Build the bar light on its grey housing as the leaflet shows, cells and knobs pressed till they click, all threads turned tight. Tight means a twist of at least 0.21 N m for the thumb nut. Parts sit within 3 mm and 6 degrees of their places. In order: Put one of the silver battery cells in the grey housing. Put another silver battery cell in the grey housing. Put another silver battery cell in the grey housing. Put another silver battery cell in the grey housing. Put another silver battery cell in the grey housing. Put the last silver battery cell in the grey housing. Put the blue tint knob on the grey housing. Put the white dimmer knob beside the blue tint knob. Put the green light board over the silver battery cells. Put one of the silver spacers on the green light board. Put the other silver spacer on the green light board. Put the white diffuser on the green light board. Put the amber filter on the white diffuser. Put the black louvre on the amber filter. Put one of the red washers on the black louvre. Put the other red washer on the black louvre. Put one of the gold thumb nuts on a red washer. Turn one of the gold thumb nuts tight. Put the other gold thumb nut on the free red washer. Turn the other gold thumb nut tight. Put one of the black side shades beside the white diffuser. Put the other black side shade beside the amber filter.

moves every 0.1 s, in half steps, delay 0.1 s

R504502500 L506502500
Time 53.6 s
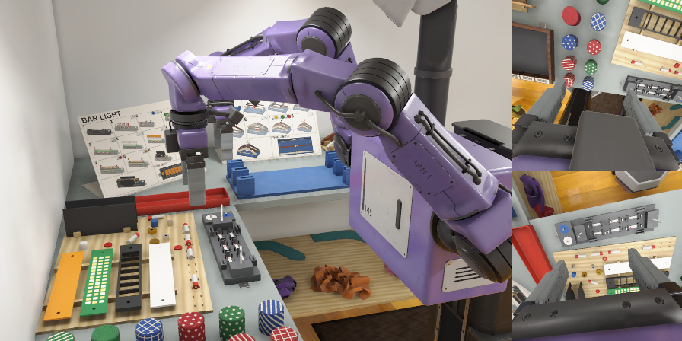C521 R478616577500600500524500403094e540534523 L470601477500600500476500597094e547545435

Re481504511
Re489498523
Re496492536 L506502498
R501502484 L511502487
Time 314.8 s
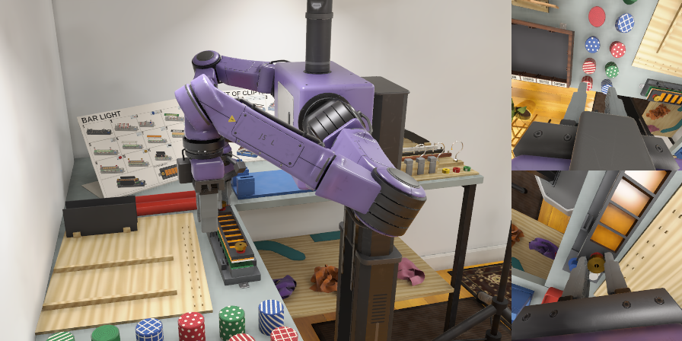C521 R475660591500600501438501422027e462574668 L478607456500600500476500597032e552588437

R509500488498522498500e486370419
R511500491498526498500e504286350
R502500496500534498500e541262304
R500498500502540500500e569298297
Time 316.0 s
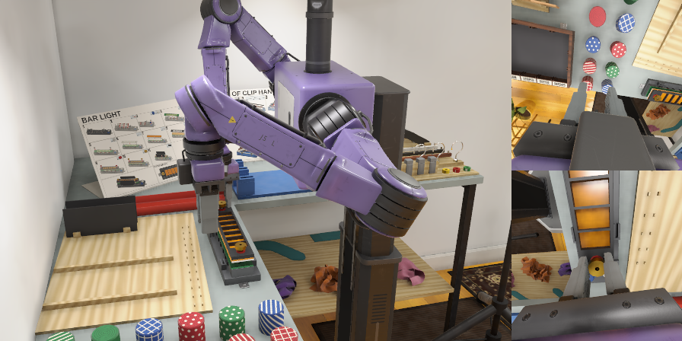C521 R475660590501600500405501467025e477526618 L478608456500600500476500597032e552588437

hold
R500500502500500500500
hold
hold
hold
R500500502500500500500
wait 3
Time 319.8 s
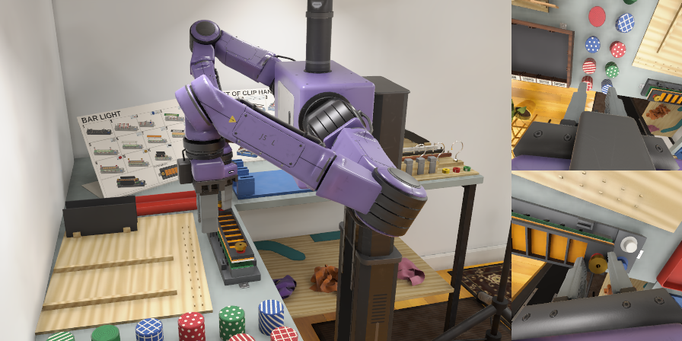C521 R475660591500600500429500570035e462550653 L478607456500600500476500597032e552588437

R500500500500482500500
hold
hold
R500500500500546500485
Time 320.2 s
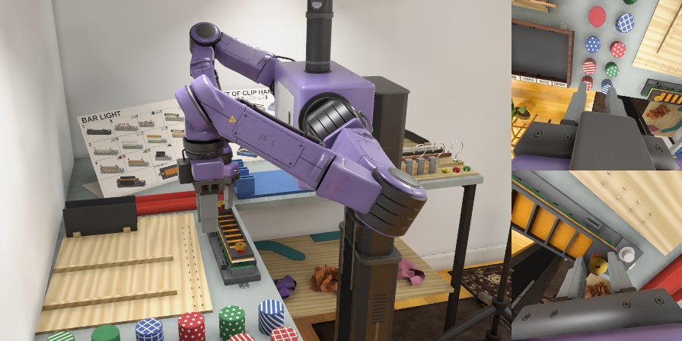C521 R475660591500600500414501552035e462552654 L478607456500600500476500597032e552588437

R500500500500592500500e501486490
R500500502500630500500
R504500498498642500500e503480484
R504498498498646500500
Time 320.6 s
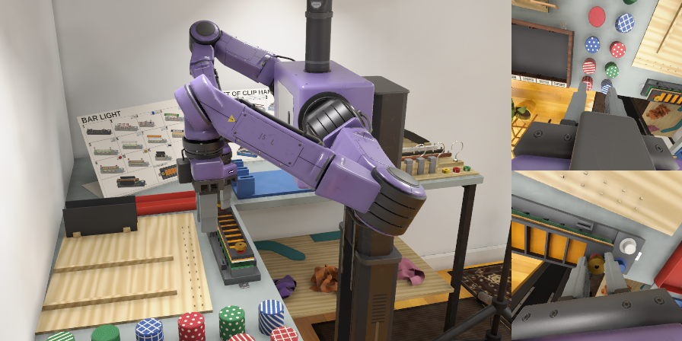C521 R475660591500600500441500581026e462550653 L478607456500600500476500597032e552587437

R504498498498646500493e507480480
R504498498498646500500
R504498496500646500500e505480478
R504498496500646500500
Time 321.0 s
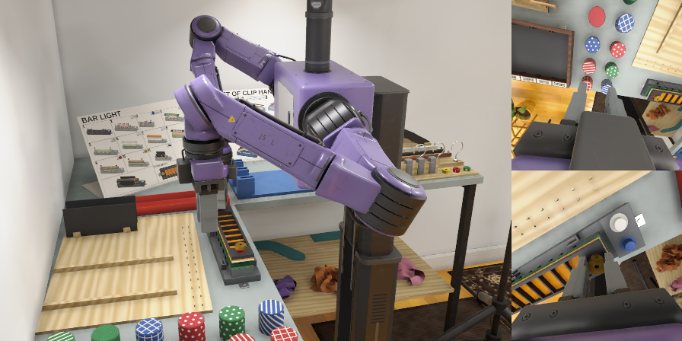C521 R475660591499600500530501595026e463545649 L478607456500600500476500597032e552588437

R504498496498646500500
R502498498498646500500e507476474
R502498498498644500500
R502498498498644500500e507478474
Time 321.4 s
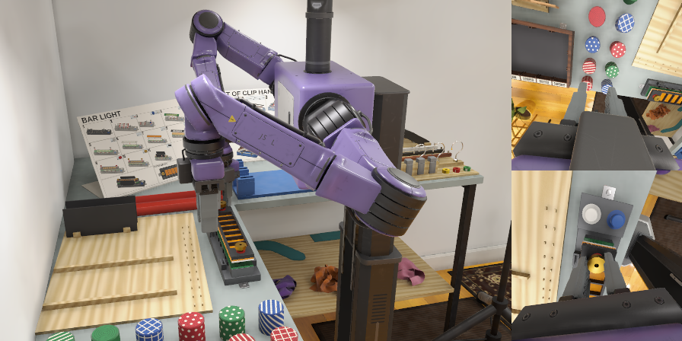C521 R475660591499600500586501551025e464542645 L478607456500600500476500597032e552588437

R502498498498644500500
R502498498498646500500
R504498498498646500500e516472465
R504498498498646500500
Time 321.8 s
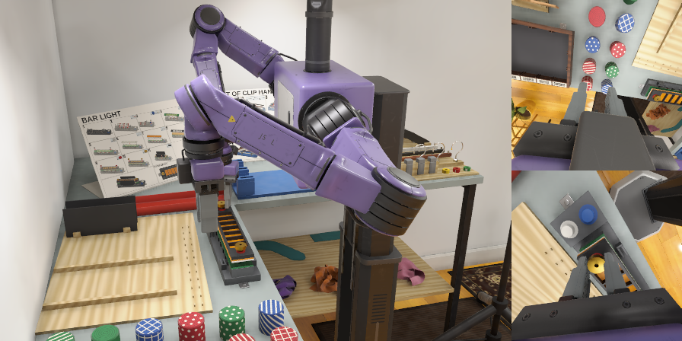C521 R475660591499600500596501471025e466538640 L478607456500600500476500597032e552587437

R504498498498646500500e518474463
R504498498498644500500
R504498498498644500500
R506498496498644500500e529468448
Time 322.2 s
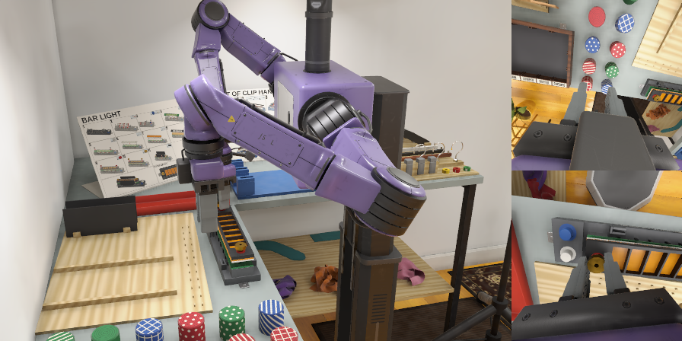C521 R475660591499600501533501406025e470532631 L478607456500600500476500597032e552587437

R506498496498646500500
R506498496498646500500
R506498496498646500500
R506498496498646500500e555470417
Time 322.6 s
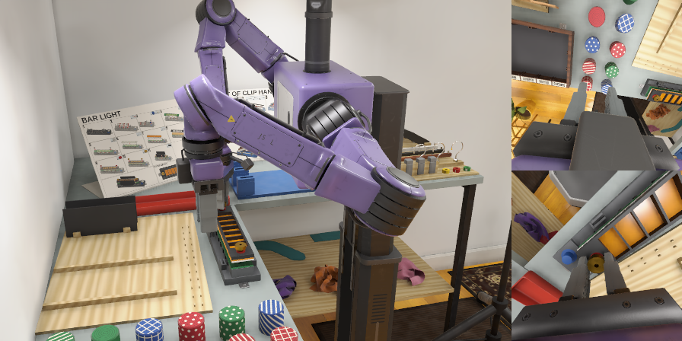C521 R475660591500600501462501408025e474528623 L478607456500600500476500597032e552588437

R506498494498638500500e557476415
R506498494498598500500
R506498494498554500500
hold
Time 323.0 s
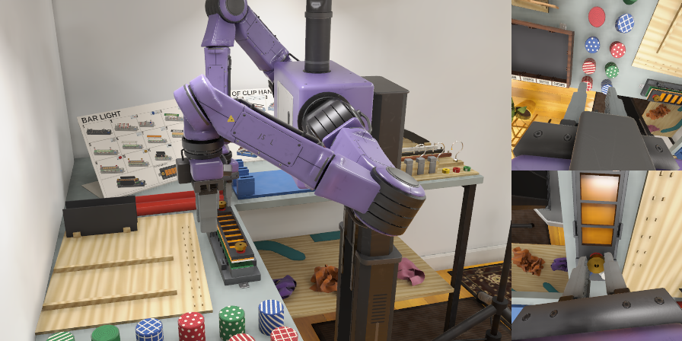C521 R475660591500600500408501461025e482524611 L478607456500600500476500597032e552587437

hold
hold
R502498498500500500500
hold
hold
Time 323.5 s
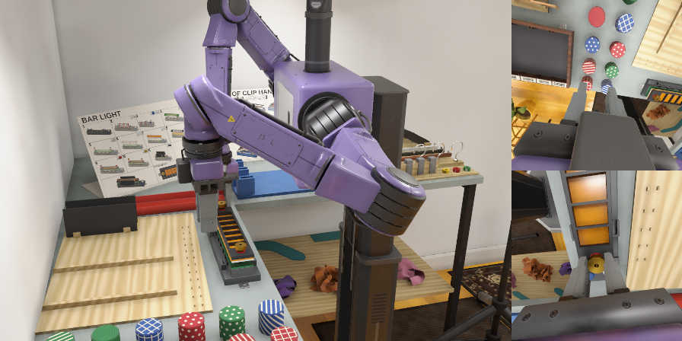C521 R475660591500600500405501469025e483524610 L478607456500600500476500597032e552588437

hold
R500500500
hold
hold
hold
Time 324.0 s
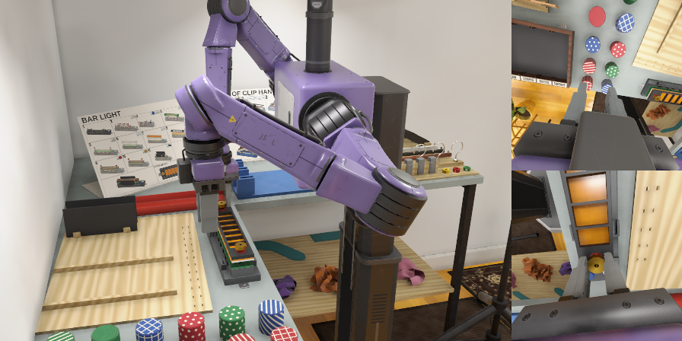C521 R475660591501600500405501469025e482524610 L478607456500600500476500597032e552588437

R502500500500492500510
R502498496498454500500
R504498494498408500500
R504498496500374500500e476508539
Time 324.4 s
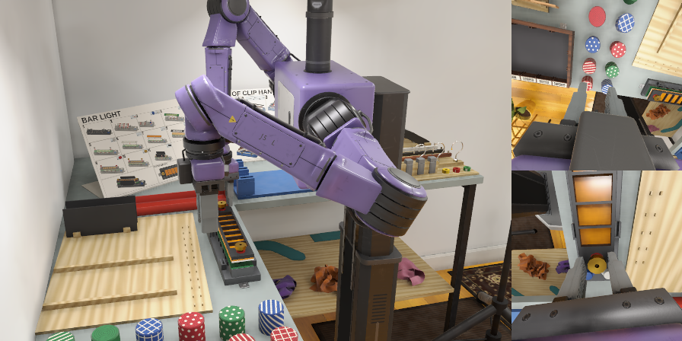C521 R475660591501600500410501457035e482524610 L478607456500600500476500597032e552588437

R502500498500360502500
R500500500500358502500e461520562
R498500500500358500500
R498500500500358500500
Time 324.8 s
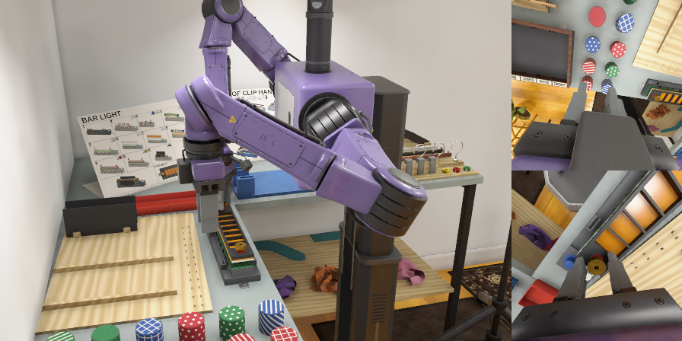C521 R476660591500600500478500402035e476527621 L478607456500600500476500597032e552588437

R498500502500356500500e460532568
R500500502500356500500
R500500500500356500500e469534556
R500500500500356502500e475532551
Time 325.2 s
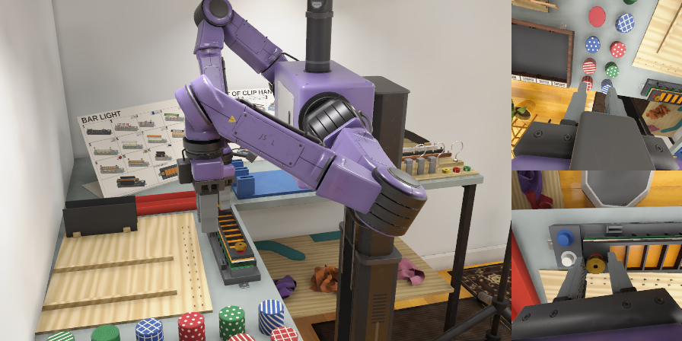C521 R476660591500600500558500418035e470532631 L478607456500600500476500597032e552587437

R500500500500358502500
R500500500502358500500e482530541
R500500500502356500500
R500500500502356500500e484530537
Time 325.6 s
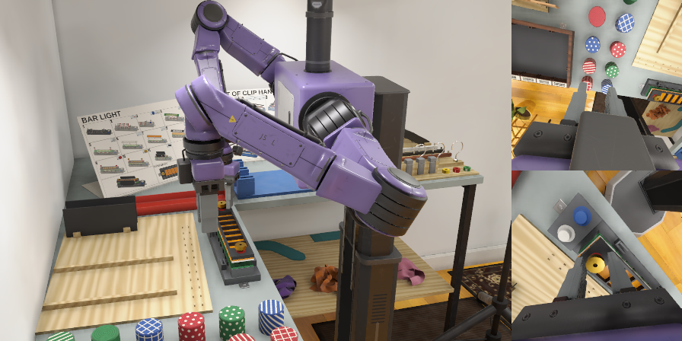C521 R476660591500600500599500487035e466537639 L478607456500600500476500597032e552588437

R500500500500356500500
R500500500500356500500e488528533
R500502502500356500500
R500500500500356500500e490526530
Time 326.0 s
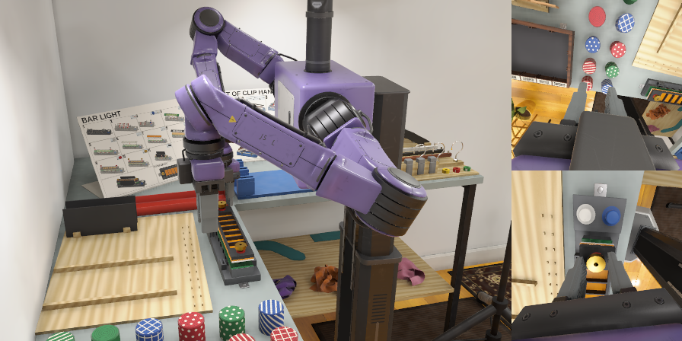C521 R475660591500600500576500565035e464541644 L478607456500600500476500597032e552588437

R500500500500356500500
R500500500500356500500e493524526
R500502500500356502500
R500500500500356500500e495526526
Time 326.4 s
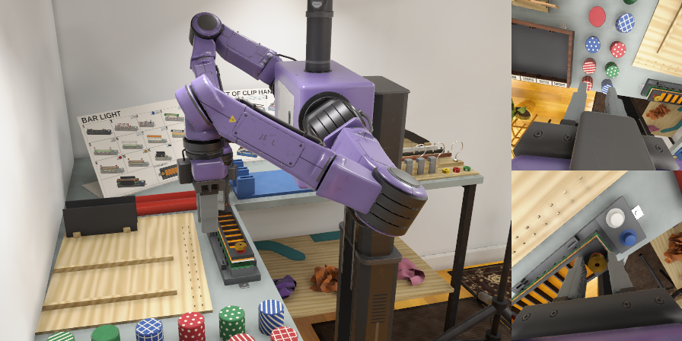C521 R476660591500600500514500599035e463544648 L478607456500600500476500597032e552587437

R500500500500356500500
R500500500500356500500
R500500500500364500500e495522520
R500500500500402500500
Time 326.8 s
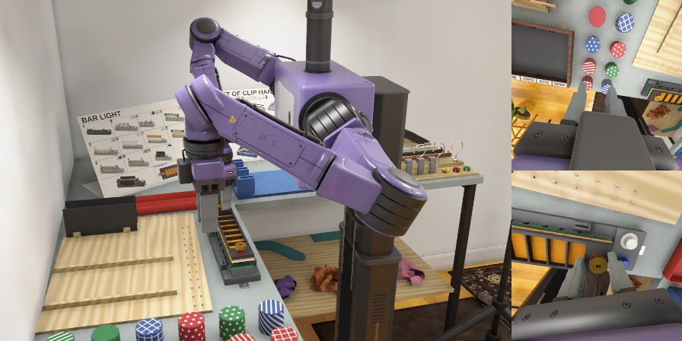C521 R475660591500600499436501577035e462548651 L478607456500600500476500597032e552588437

R500500500500446500500
hold
hold
hold
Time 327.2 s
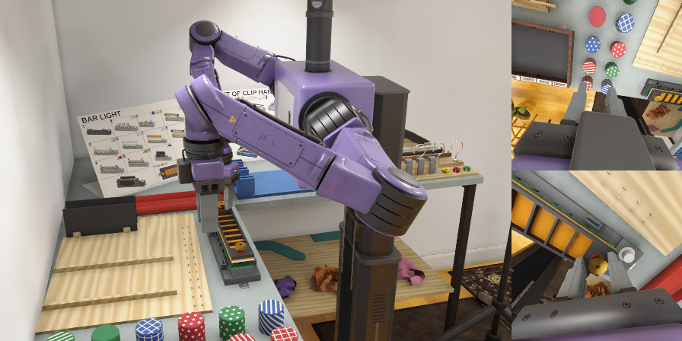C521 R475660591500600500414500551035e462550653 L478607456500600500476500597032e552587437

hold
R500500502500548500485
R500500502500594500500e505486488
R504500498498630500500
R504500498500642500500e503480480
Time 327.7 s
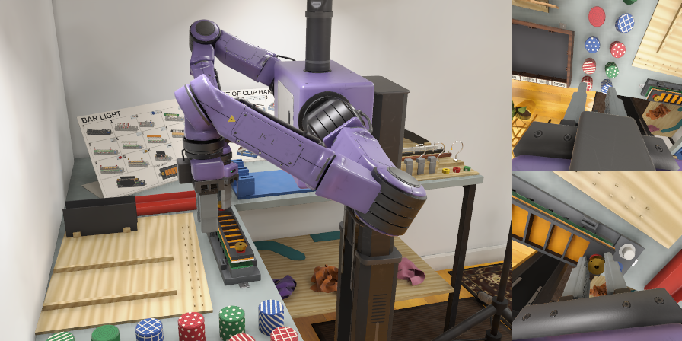C521 R475660591500600499427500568026e462549652 L478607456500600500476500597032e552587437

R504500498498644500494
R504500498498646500500e503480478
R504500498498644500500
R504500496498644500500
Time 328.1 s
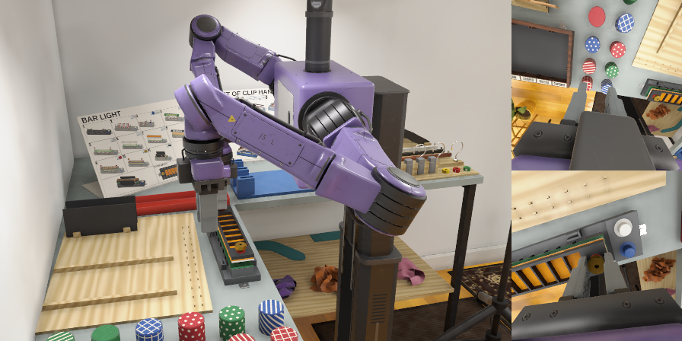C521 R475660591499600500499500600025e463545649 L478607456500600500476500597032e552587437

R504500496498644500500e507478474
R504500496498646500500
R504500496498646500500e509478476
R504500496498646500500
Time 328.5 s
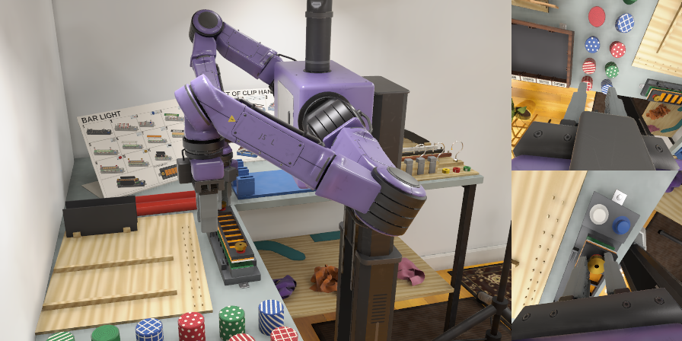C521 R475660591499600500573500568025e464542644 L478607456500600500476500597032e552588437

R502498496498646500500e510476470
R502498496498646500500
R502498496498644500500e514474465
R502498496498644500500
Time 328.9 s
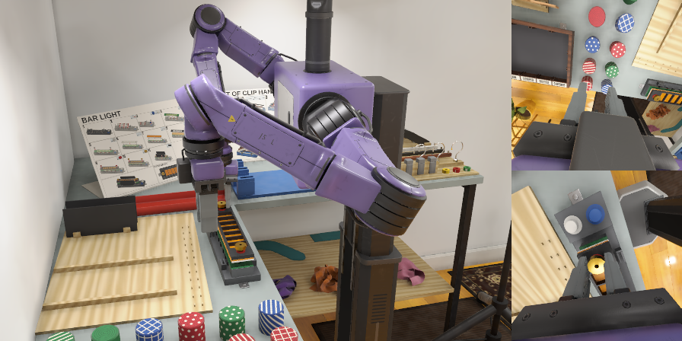C521 R475660591500600501600501491025e466537639 L478607456500600500476500597032e552587437

R502498496498644500500e520472459
R502498496498646500500e522472455
R502498496498646500500
R502498496498646500500e529470446
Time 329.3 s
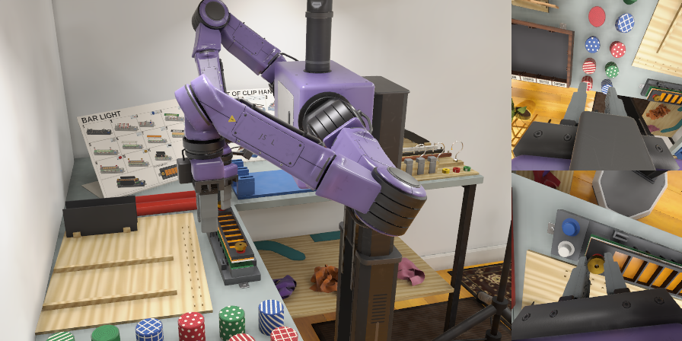C521 R475660591500600501561501420025e469533632 L478607456500600500476500597032e552588437

R504498496498644500500
R504498496500644500500e538472436
R504498496500644500500e542472434
R504498496500646500500
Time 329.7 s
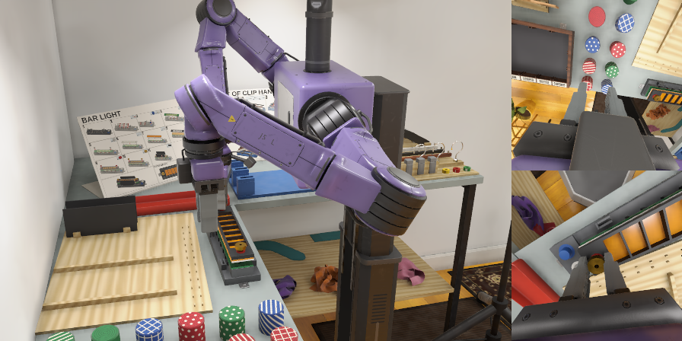C521 R475660591501600501472501404025e476527620 L478607456500600500476500597032e552588437

R504498496500646500500
R504498496500638500500
R504498496500598500500
R504498496500554500500
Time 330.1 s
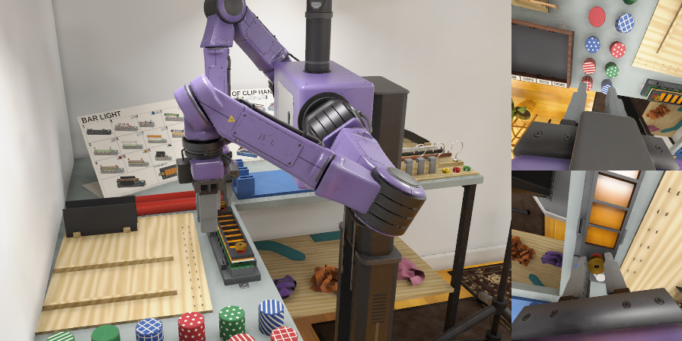C521 R475661591501600500411501455025e482524611 L478607456500600500476500597032e552588437

hold
hold
hold
R502500498
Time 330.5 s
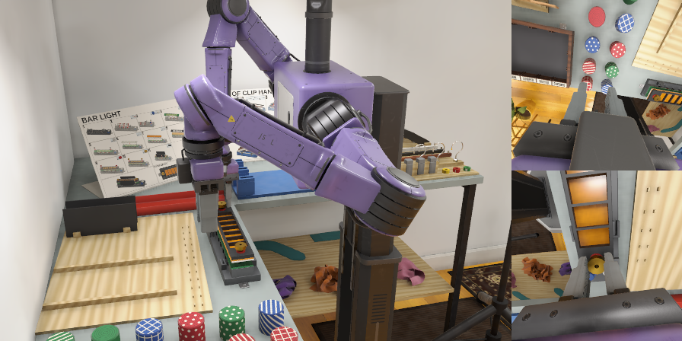C521 R475661591501600500405501469025e483524610 L478607456500600500476500597032e552588437

hold
hold
hold
R502498498500454500510
R504498496500408500500
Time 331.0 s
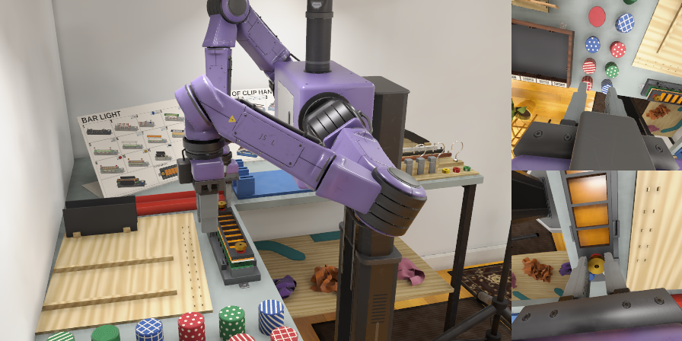C521 R475660591501600500407501464036e482524610 L478607456500600500476500597032e552588437

R504498498500370502500e474508539
R502500500498358500500
R498500500498356500500
R498500502500356500500
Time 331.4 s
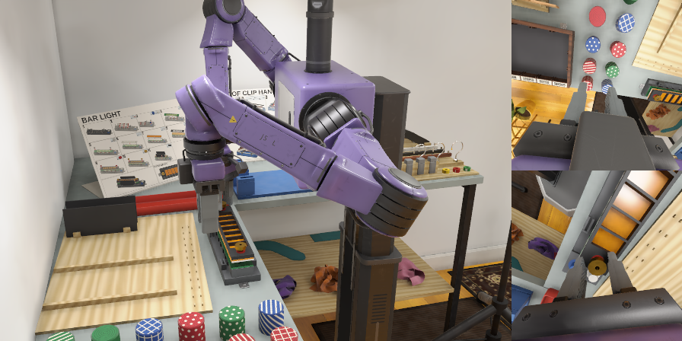C521 R476660591501600500449501414035e479525615 L478607456500600500476499597032e552588437

R498500500500358502500e463528562
R500500500500358502500
R500500500500358500500e467534562
R500500500502356500500e471534556
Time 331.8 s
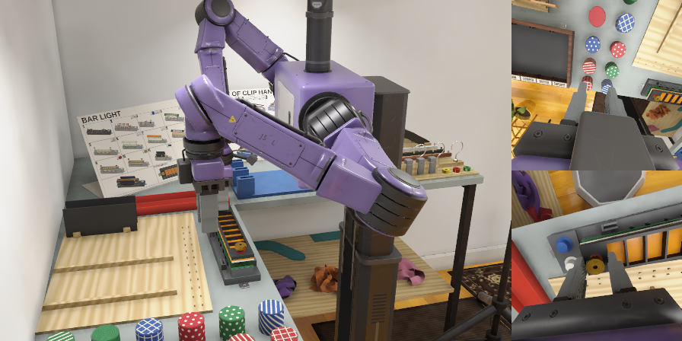C521 R476660591500600500529500404035e472529626 L478607456500600500476500597032e552588437

R498500500502356500500
R498500500500356500500
R500500500500356500500e482530541
R500500500500356500500
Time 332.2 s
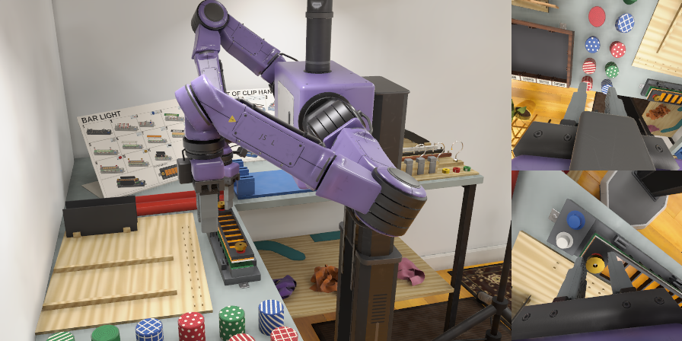C521 R475660591500600500591500457035e468535635 L478607456500600500476500597032e552588437

R500502502500356502500e484530537
R500502502500356502500
R500500500500356500500e488528531
R500500500502356500500
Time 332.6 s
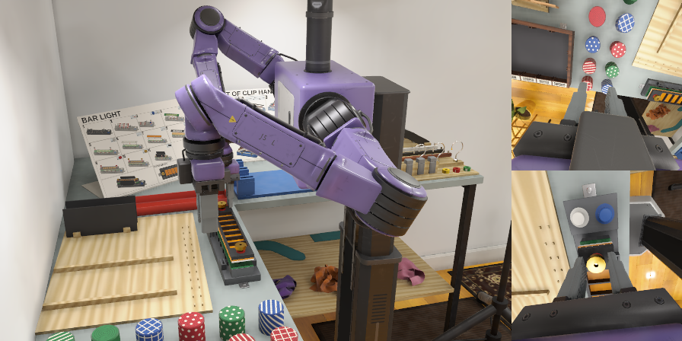C521 R475661591499600499592501539035e465539642 L478607456500600500476500597032e552588437

R500500500502356500500e490526530
R500500500500356500500
R500500500500356500500e492526528
R500500500500356500500
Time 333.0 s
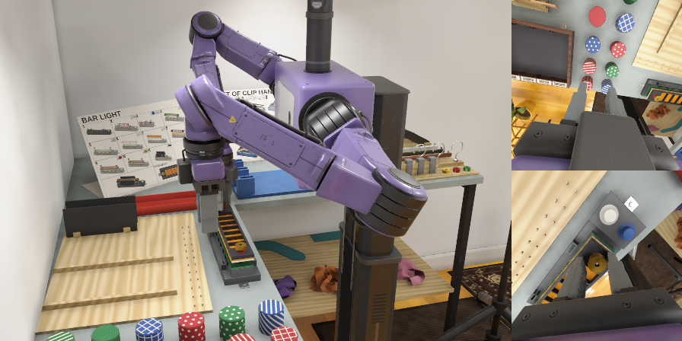C521 R475660591500600500534500594035e463544646 L478607456500600500476500597032e552588437

R500500500500356500500e495524524
R500500500500356500500
R502500500500356500500e495524524
R500500502500364500500
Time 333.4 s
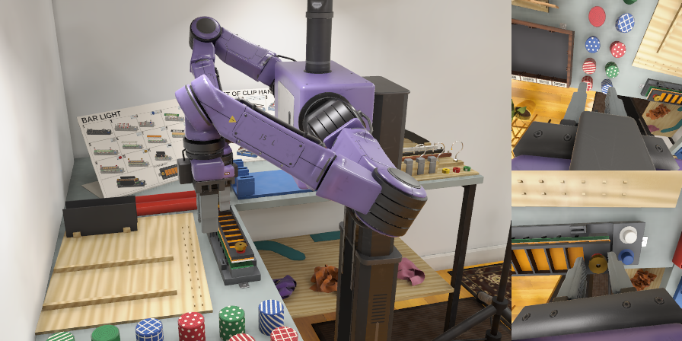C521 R475661591500600500444500583035e462548651 L478607456500600500476500597032e552588437

R500500500500402500500
hold
R500500500
R500500500500496500500
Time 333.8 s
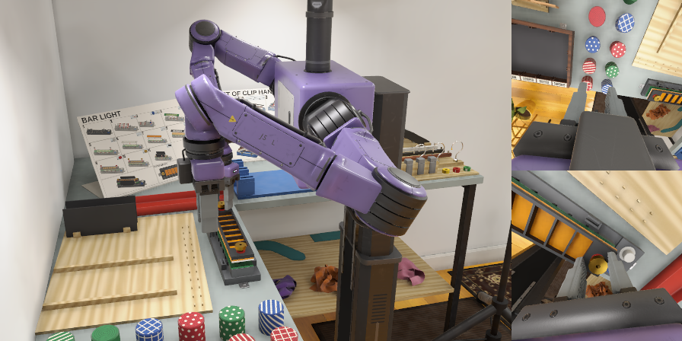C521 R475661591500600500415500552035e462550652 L478607456500600500476500597032e552587437

hold
hold
hold
R500500500500546500485e502496498
R500500500500592500500
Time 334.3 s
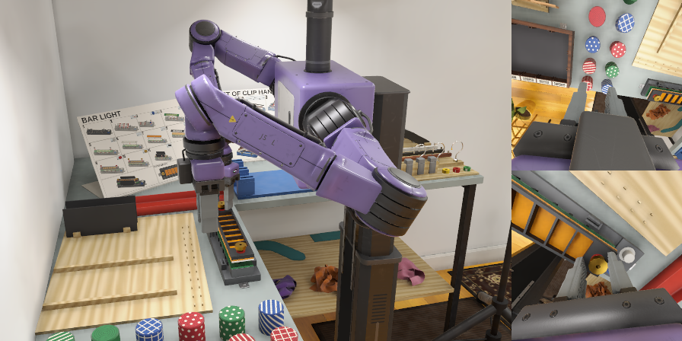C521 R475661591500600500415500552031e462550652 L478607456500600500476500597032e552588437

R504500498498630500500e505484486
R504500498498642500500
R504500498498646500493e503480480
R502500498500646500500
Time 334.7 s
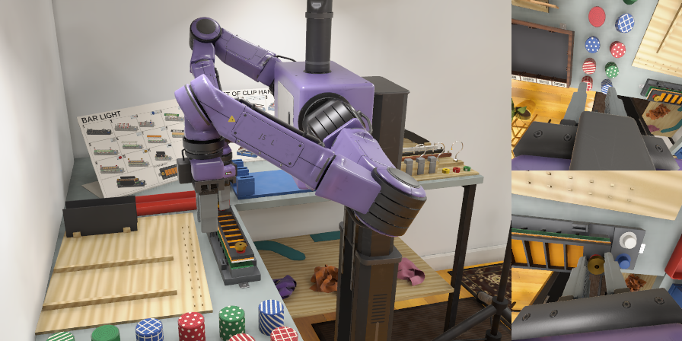C521 R475661591500600500459500591026e463547651 L478607456500600500476500597032e552588437

R502500496500646500500e503480476
R502500496500644500500
R502500496498644500500e507480476
R502500496498644500500
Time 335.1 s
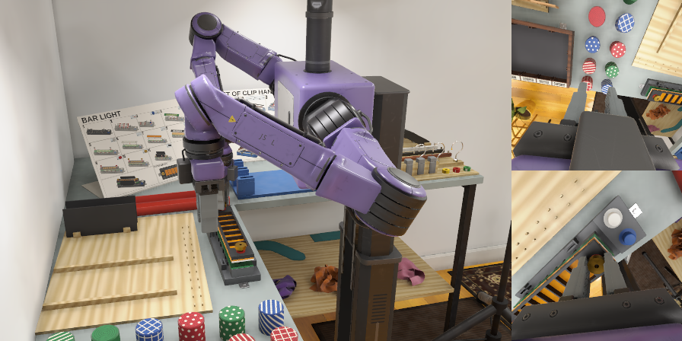C521 R475661591499600500549500587025e464543645 L478607456500600500476500597032e552588437

R502500496498646500500e508476472
R502500496498646500500
R502498496498646500500e510476470
R502498496498646500500
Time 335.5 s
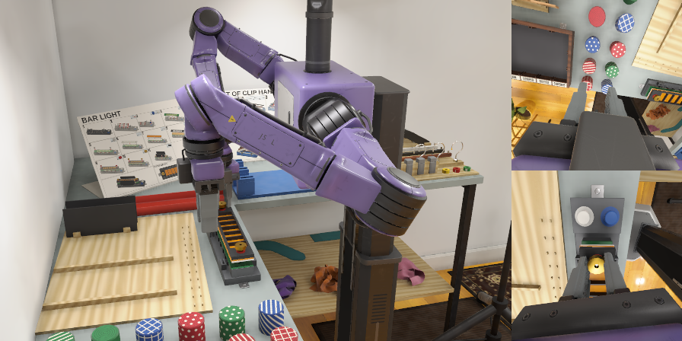C521 R475661591500600500595500532025e465540642 L478607456500600500476500597032e552588437

R502498496500646500500e514474465
R504498496500646500500
R504498496500646500500e520472459
R504498496500644500500
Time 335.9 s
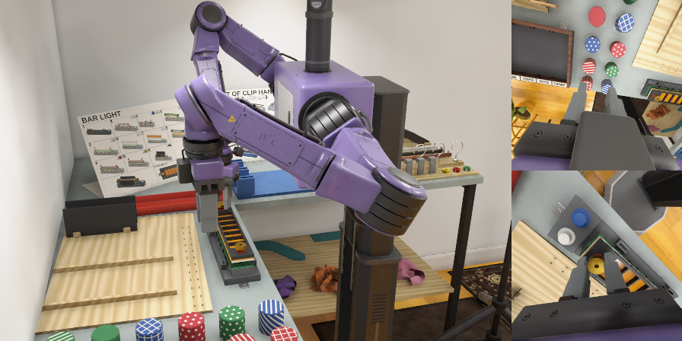C521 R475661591500600501587500451025e467535636 L478607456500600500476500597032e552588437

R504498496498644500500e525472453
R504498496498644500500
R504498496500646500500e531470442
R504498496500646500500
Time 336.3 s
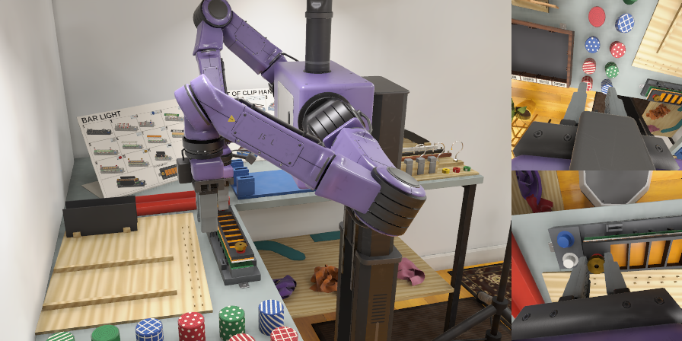C521 R475661591500600501523501403025e471531628 L478607456500600500476500597032e552588437

R504498496500646500500e540474434
R504498496500646500500
R506498496500644500500
R506498496500638500500
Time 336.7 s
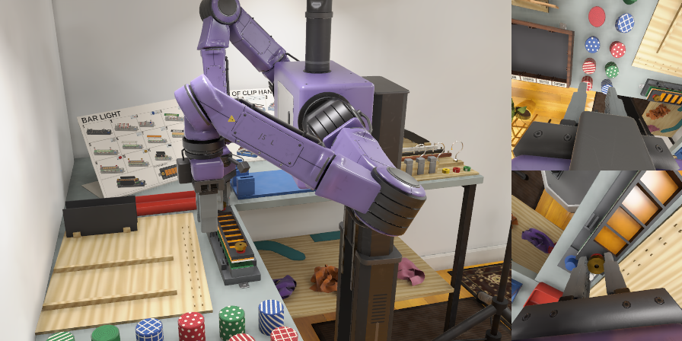C521 R475661591501600501443501418025e477526617 L478607456500600500476500597032e552588437

R504498496500598500500
R504498496498554500500
hold
hold
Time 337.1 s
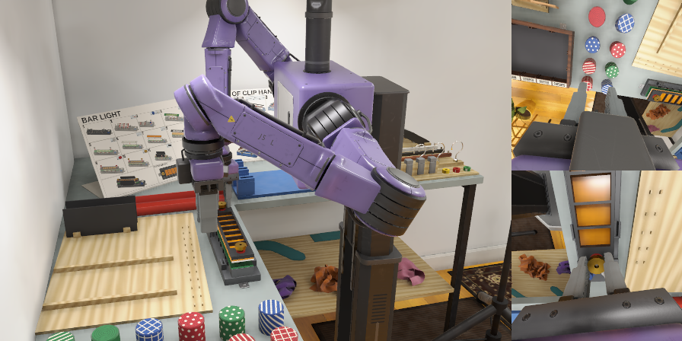C521 R475661591501600500405501467025e482524610 L478607456500600500476500597032e552588437

hold
R502500498500500500500
hold
hold
hold
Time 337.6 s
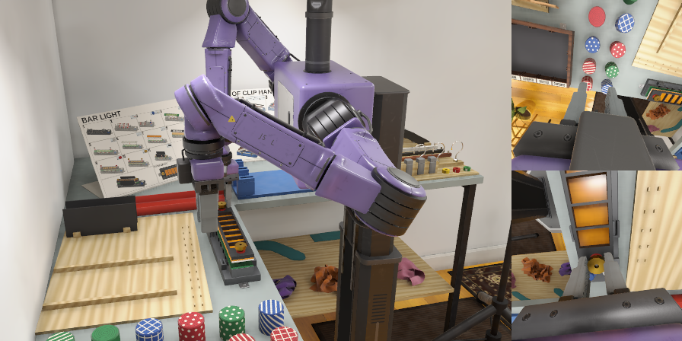C521 R475661591501600500405501468025e482524610 L478607456500600500476500597032e552588437

R502498498500454500510
R504498496500408500500
R504498498500370500500
R502500498500360500500
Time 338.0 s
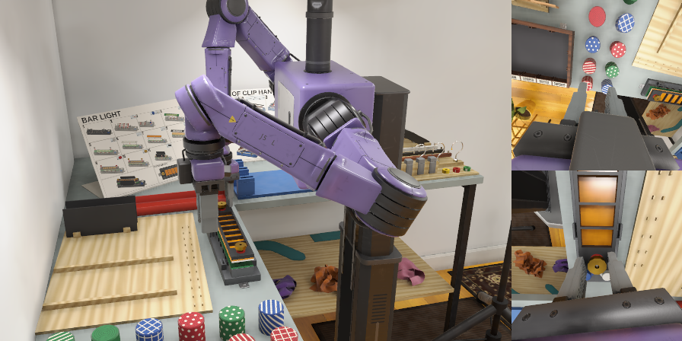C521 R475661591501600500419501442035e480525613 L478607456500600500476500597032e552588437

R500500500500356500500
R498500500500356500500
R498500500500356500500e460526566
R500500500500358500500
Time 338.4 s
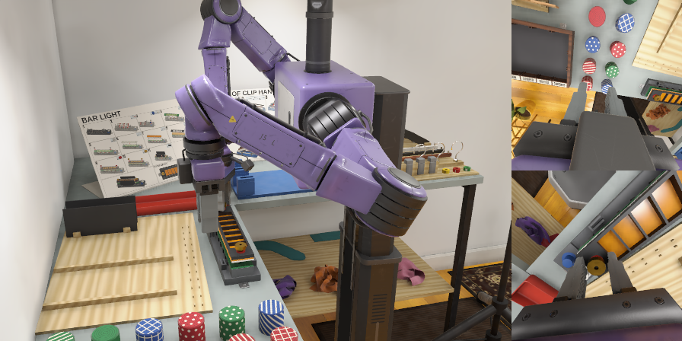C521 R476661591500600501478501402035e476526619 L478607456500600500476500597032e552588437

R500500500500358500500e464532564
R500500502500358500500
R500502502500356500500e471532554
R500502500500356500500
